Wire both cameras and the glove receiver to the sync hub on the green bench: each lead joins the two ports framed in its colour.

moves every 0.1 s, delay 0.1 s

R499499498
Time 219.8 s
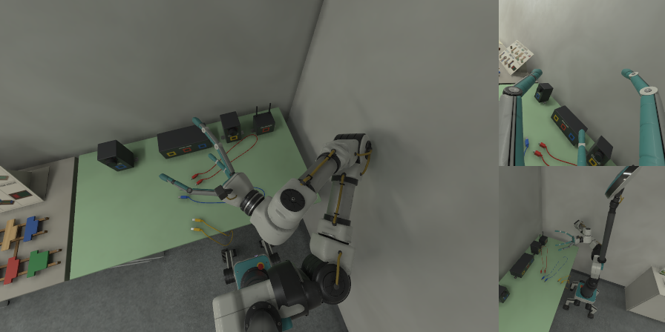C567 R462615308424507564565504576175t500404700i583548700m417548700e581631319

R498501499t500506500i495497500m505497500
R498503499t500512500i490494500m510494500
R497504499t500512500i490494500m510494500
R498503499t500511500i491495500m509495500
Rt500511500i490495500m510495500
Rt500511500i491495500m509495500
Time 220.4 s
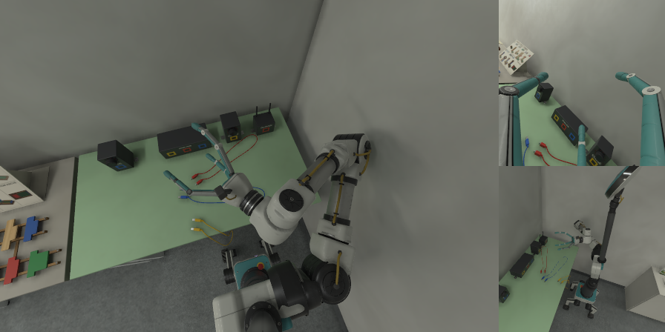C567 R462616308424507564565504576151t500419700i571541700m429541700e581632319

Rt500511500i491495500m509495500
Rt500511500i491494500m509494500
Rt500511500i491494500m509494500
Rt500511500i490494500m510494500
R498498498t500511500i490495500m510495500
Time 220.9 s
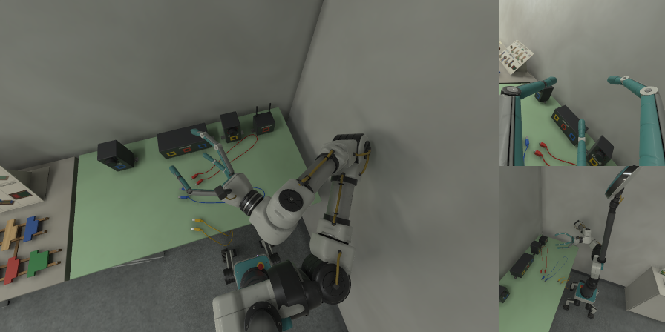C567 R462617309424507564565504576114t500438700i556532700m444532700e581632319

R498498497t500511500i490495500m510495500
Rt500512500i490494500m510494500
Rt500512500i490494500m510494500
Rt500512500i490494500m510494500
Rt500512500i489494500m511494500
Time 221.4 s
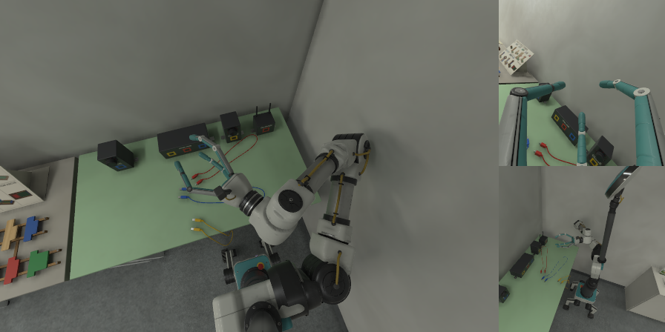C567 R462616308424507564565504576077t500457700i540523700m460523700e580632319

Rt500512500i489494500m511494500
Rt500513500i489494500m511494500
Rt500513500i489494500m511494500
Rt500506500i490494500m510494500
R499496498t500504500i495497500m505497500
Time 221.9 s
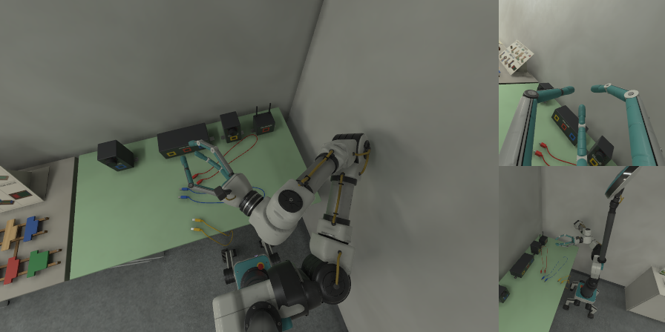C567 R462616308424507564565504576036t500478700i522513700m478513700e580632319

R499491497t500503499i498498499m502498499e504501498
R500485496501500500500t500501500i499499500m501499500e504497496
R500478495e505492494
R500473495e506489493
R499469497i499500500m501500500e507486491
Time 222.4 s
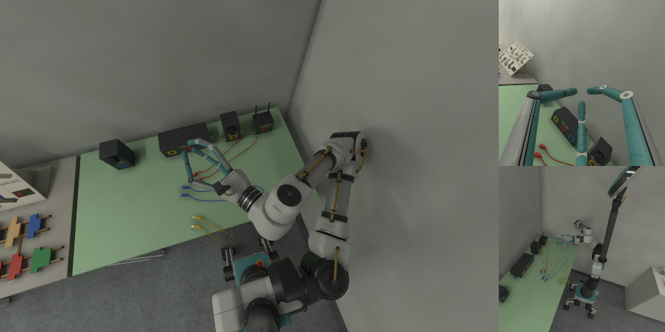C567 R461616311424506564565504576025t500482700i516509700m484509700e579633322

R499467497e508483490
R499469497e510483490
R499470499e511482490
R499471500e510482490
R499471499e510482490
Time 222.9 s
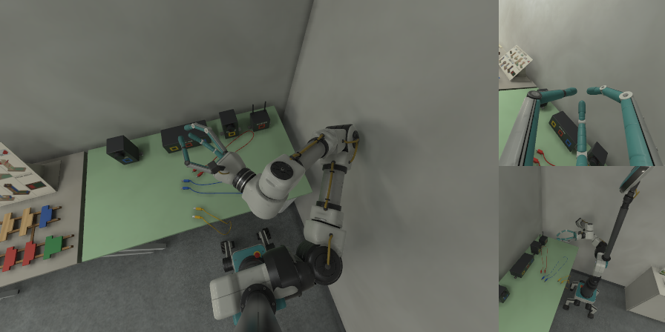C567 R457615324424506564565504576024t500482700i516509700m484509700e576636331

R499471499e509480490
R499473499e509481491
R499472499e508482492
R499472499e508481492
R498469499e507479493
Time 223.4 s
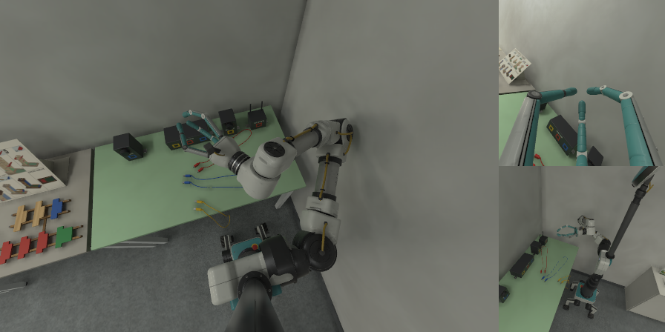C567 R454616335424506564565504576024t500482700i516509700m484509700e575639339

R498472499e507480493
R498471500e507480494
R499472500e506481494
R499471500e507479494
R499473499e506481495
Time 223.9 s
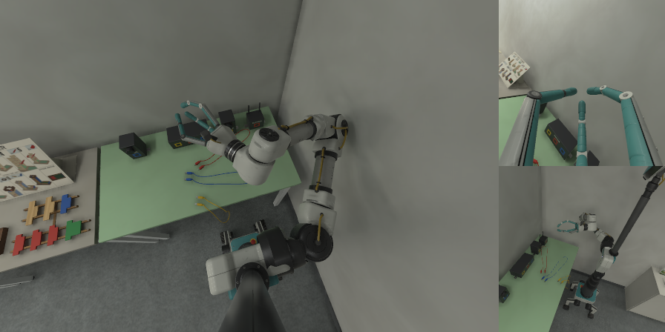C567 R451616344424506564565504576024t500482700i516509700m484509700e573642345

R499473499e505481496
R499474499e504483497
R498477499e504483497
R498481499e504486498
R498488499e503493499
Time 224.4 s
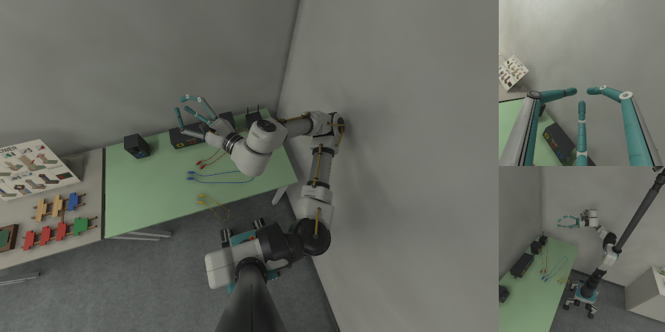C567 R449617350424506564565504576024t500482700i516509700m484509700e572644349

hold
R499498499499500500500
hold
hold
hold
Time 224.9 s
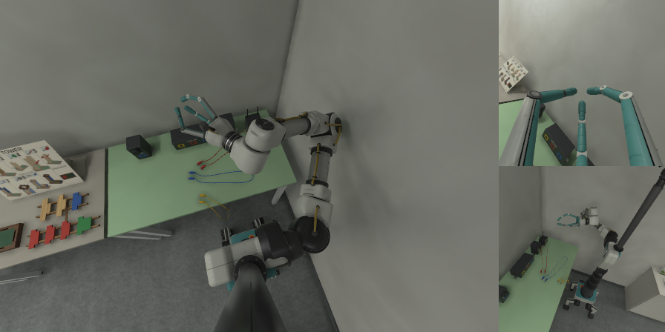C567 R449619351424507564565504576024t500482700i516509700m484509700e571647351

R499498498 B500502502
B501511512
B501526528
B501541544
B500553557
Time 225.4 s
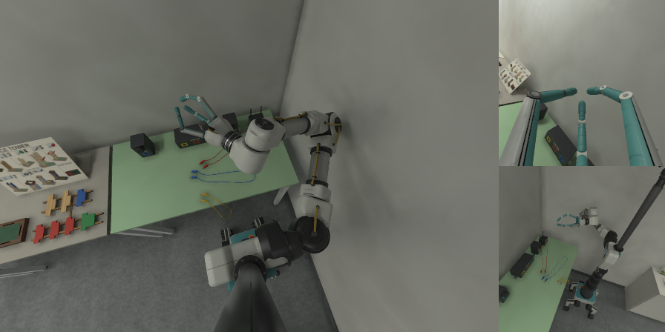C567 R447618351424506564565505576024t500482700i516509700m484509700e565646350

B500560565
B500563569
B500560567
B500554561
B500543550
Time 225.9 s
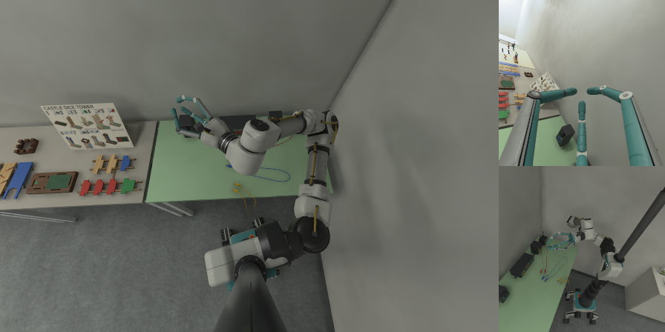C567 R446619350424507564565504576024t500482700i516509700m484509700e568646351

B500531536
B500516520
hold
hold
hold
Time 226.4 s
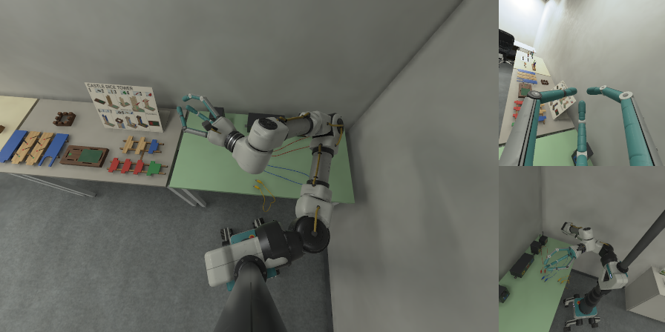C567 R452618352424507565565504576024t500482700i516509700m484509700e579647351

hold
hold
hold
hold
hold
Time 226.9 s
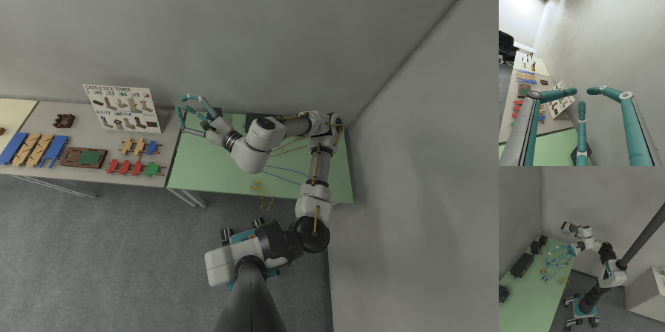C567 R449618351424507564565504576024t500482700i516509700m484509700e571647350

hold
hold
B500500500
R498500498
R497503496498499500500
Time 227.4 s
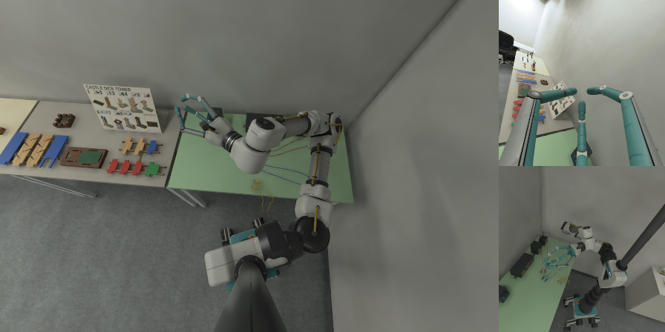C567 R449618351424507564565504576024t500482700i516509700m484509700e571647351

R495507494496497499500
R494512492494495499500
R493516490491493499500e510512499
R492521486489491499500e512514498
R491524482486489499500e513517498
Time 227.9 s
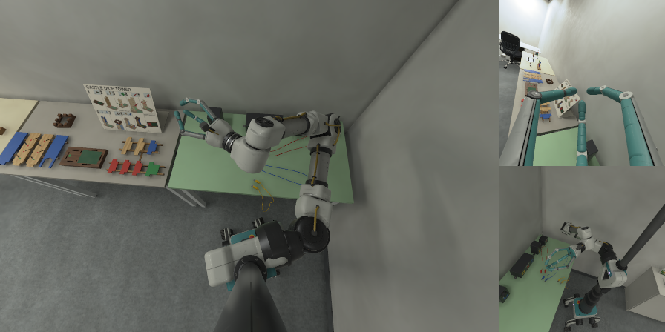C567 R447622349421511560561508579024t500482700i516509700m484509700e571649351

R491527478483487500500e512520496
R491527475480486501500e512523496
R491527471476485502500e515525496
R492524467473484503500e515526495
R494520464470483504500e517528494
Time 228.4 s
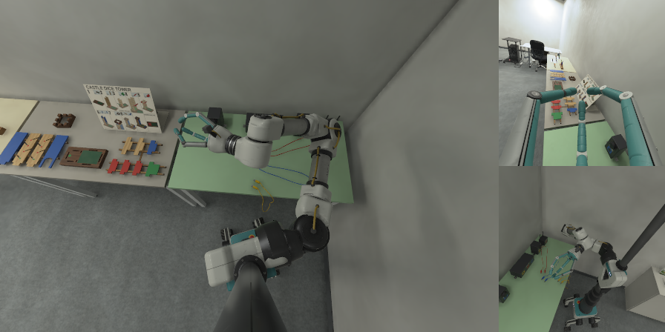C567 R443634340412524542547528584024t500482700i516509700m484509700e575656350

R497515462467482506500e518532492
R500508461464482508500e520533490
R503499464461483510500e521534488
R506488469457485512500e521535487
R508479477454486514500e521536485
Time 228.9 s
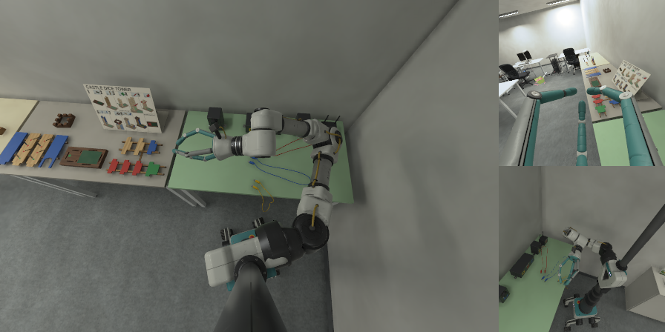C567 R442640323404527507524568569024t500482700i516509700m484509700e580667348

R511470489450488516500e522537483
R515463504448491518500e523537481
R518458523445495520500e525537478
R522458543442498521500e524537476
R525463565440502521500e524536474
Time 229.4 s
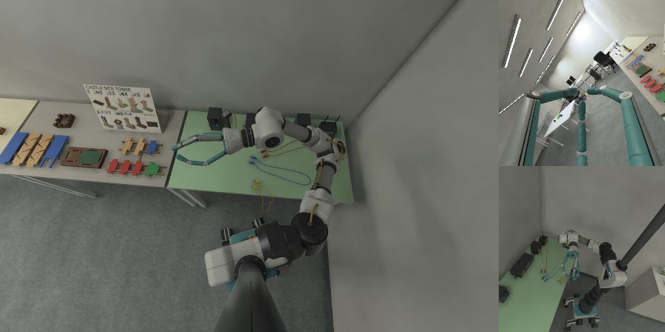C567 R447627318402500481498600510024t500482700i516509700m484509700e588679342

R529474587437506521500e523535473
R534490606436510520500e523534471
R539511622434513519500e523532469
R545536633433517518500e523529468
R551564639432521516500e523526467
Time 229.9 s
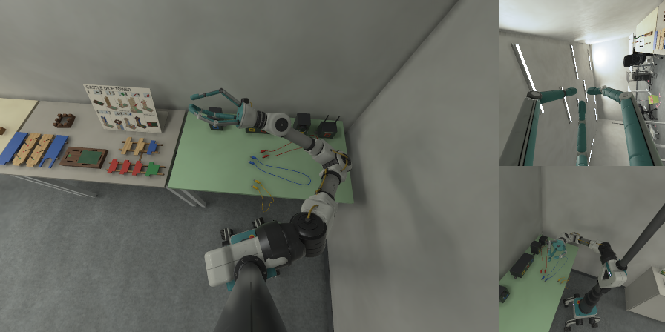C567 R460615355406465506471568432024t500482700i516509700m484509700e598691332

R559594636432524513500e523523467
R566620627432526511500e523519467
R574641611433527508500e522515468
R580653591434528506500e520512471
R585658569436528505500e518509474
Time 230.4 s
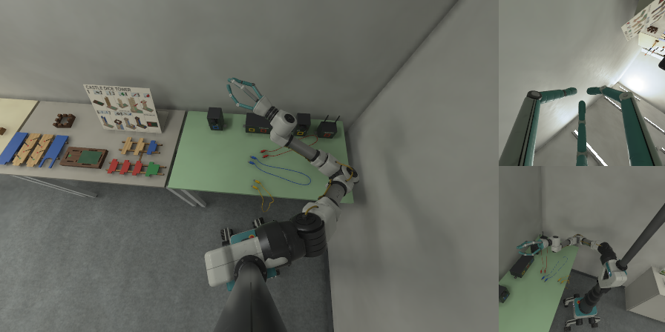C567 R485654414423483562440483422024t500482700i516509700m484509700e607699319

R586654548439528504500e515506478
R586642530443527504500e511504483
R582624515448525505500e507503488
R574605504452522507500e503504492
R565585497456519510500e500504496
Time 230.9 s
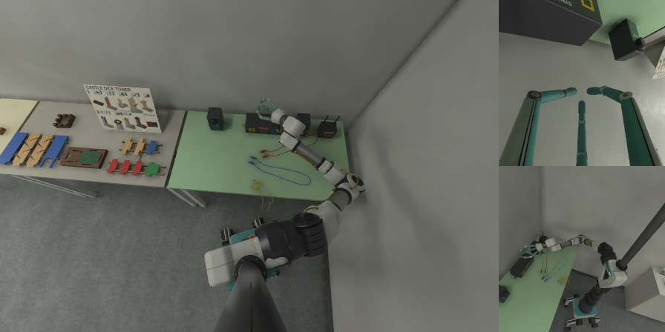C567 R521718437450541576425436485024t500482700i516509700m484509700e613702310

R553567491459516513500e497504500
R541551486462514515500e496504502
R529538483465511518500e495503504
R519526480468508520500e494504505
R510516478471505521500e494504504
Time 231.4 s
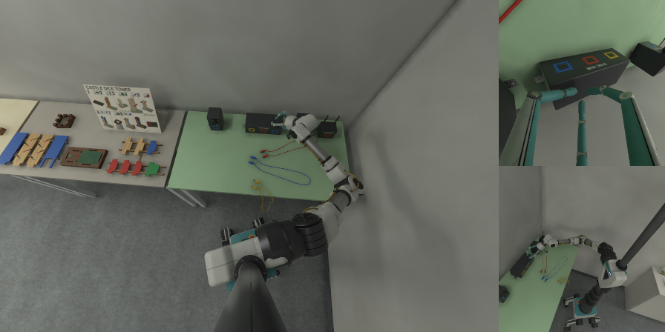C567 R543749433455571554440431541024t500482700i516509700m484509700e612704309

R503510474473503522500e494504504
R497506471475501522500e494504503
R494499471478499523500
R492495470480498522500
R491492470482497521500
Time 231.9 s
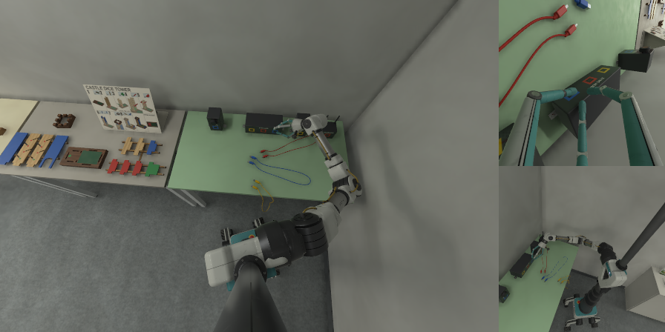C567 R544754421435570529463437569024t500482700i516509700m484510700e610706309

R491491470483497520500
R491489470485496518500
R493488472487496517500
R494488475489496515500
R496489478490496513500e500501500
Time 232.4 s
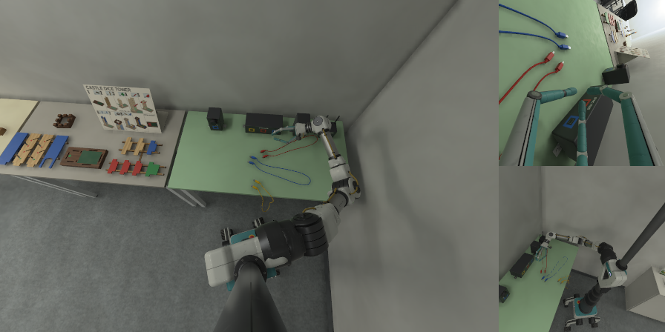C567 R540750409417554511476447581024t500482700i516509700m484510700e610707308

R497489481492497511500e501500501
R498490485494497509500e501498501
R498491488495498507500e499500501
R498493491497498505500
R498495494498499503500
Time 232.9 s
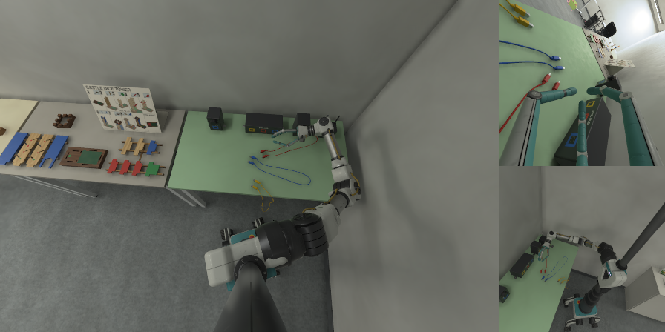C567 R538746401409541502481453586024t500482700i516509700m484510700e611707307

hold
hold
hold
R502509498
R505520498
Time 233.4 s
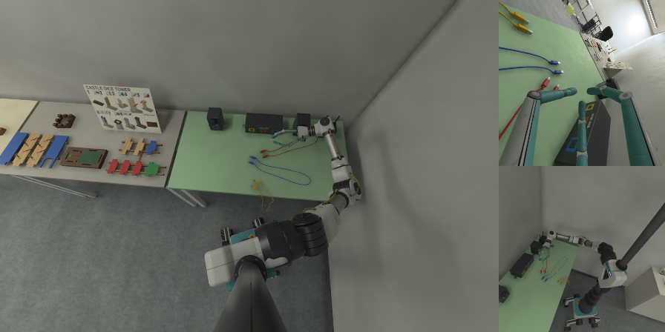C567 R538745400408539500481454587024t500482700i516509700m484510700e611708307

R507536498500499500500
R507544498
R503545498
R500538498500499499500
R498528498
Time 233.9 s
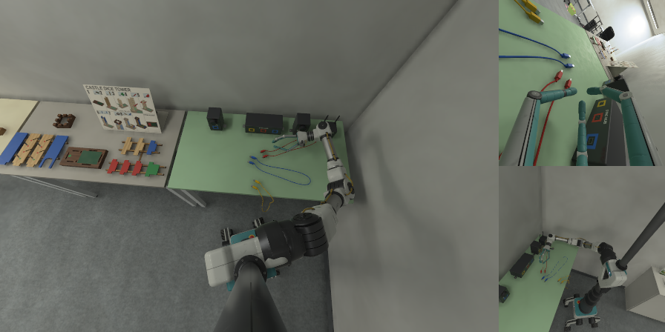C567 R540760399408538499480454587024t500482700i516509700m484510700e606712308

R497518498
R497510499
hold
hold
hold
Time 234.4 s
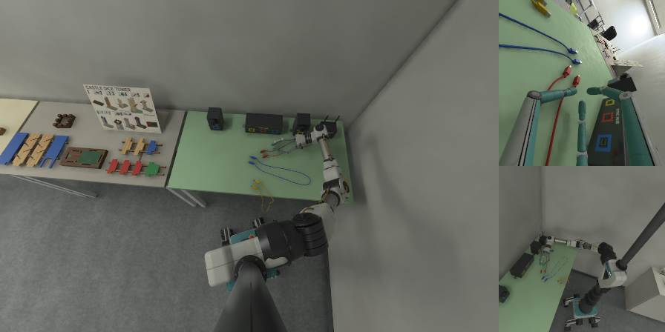C567 R540767399408539499479454586024t500482700i516509700m484510700e602714310

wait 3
R487500495
R476502491500499500500
R468505488
R469508489
R476511492501499500500
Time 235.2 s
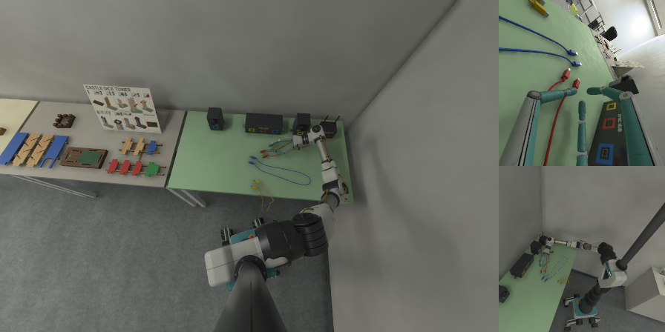C567 R534768398408539498479454586024t500482700i516509700m484510700e601716309

R484512495
R491512497
R496511498
R498509498
R499507498
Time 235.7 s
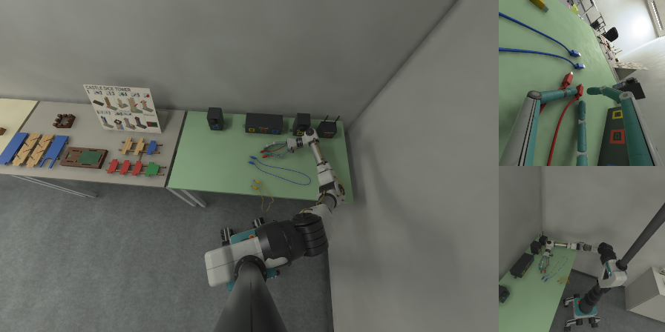C567 R528773396408539498478454586024t500482700i516509700m484510700e599719308

hold
hold
Rm498498500
Rm498497500
Rm497497500
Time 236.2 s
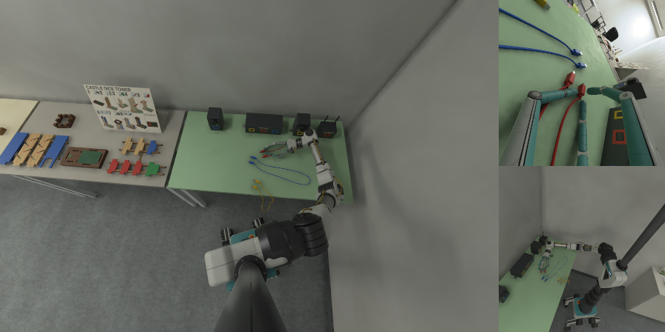C567 R528774396408539498478453586022t500483699i516509700m486511699e598720309

Rt500498500
Rt500497500m497497500
Rm496496500
R499503499t500503501i495497500m502496501
Rt500503501
R499504499t500503501i495497500m503496500
Rt500504501i495497500m504495500
R499503498t500504501i495497500m504495500
Rt500505500i495497500
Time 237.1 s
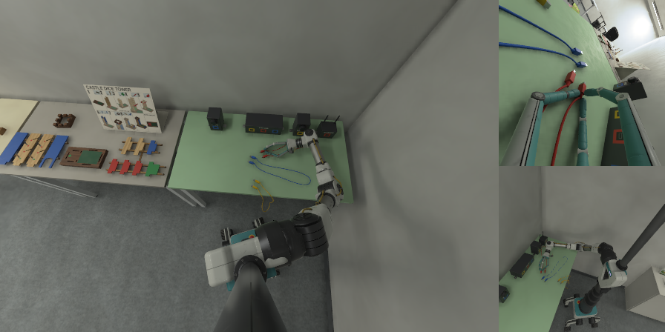C567 R528774396408539498478453586009t500489699i510506700m492508700e598720309

Rt500503498i494496497m503495497
Rt500509497i487492495m510491495
Rt500511496i484490493m513489494
hold
Rt500508498i489493496m508492497
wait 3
Rt500507498i503502500m508491496
Ri503501499m506494497
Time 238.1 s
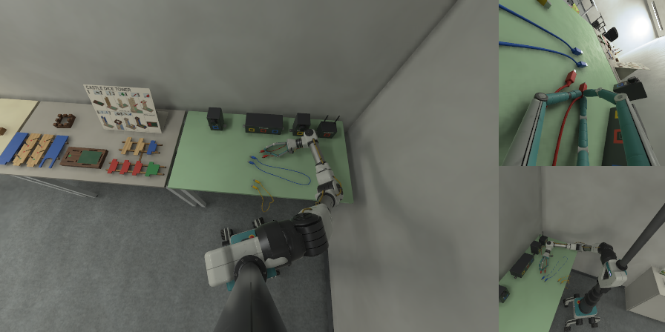C567 R528775396408539498478453586005t500492700i508505700m494507700e597720309

Ri503501499
Rt500504499i504502500m506492497
Rt500503499i503501501
Ri500500501
hold
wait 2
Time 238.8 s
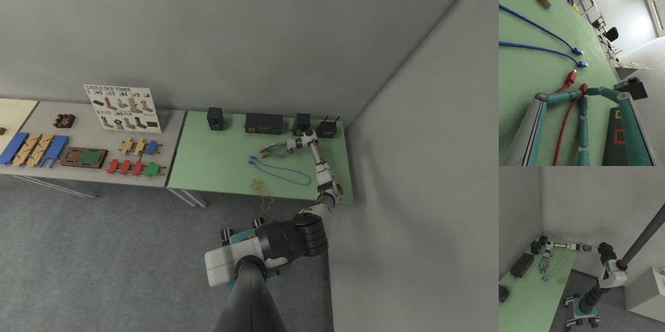C567 R528775396408539498478454586008t500494699i512507700m495508700e597720309

R499497499
R499492498e504496503
R499481498e509493501
R499471498t500505498e512490499
R499469498500500500500m506493497e511491499
R499475499
